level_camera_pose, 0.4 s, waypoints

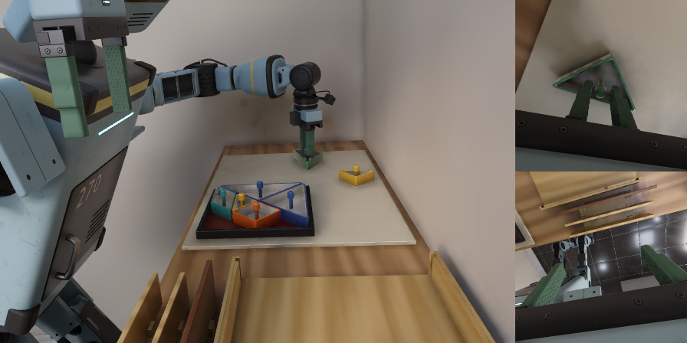R -170 84 471, 0 100 0, -8 0 -100, 110. L 119 366 1248, 0 100 1, 31 1 -95, 26. Base. Camera 1315, -2 32 95, 100 6 0
R458521368500600500492500400110 L530591562500600501531501405026 B500500500

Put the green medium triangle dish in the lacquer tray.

L530591562500600501531501405008
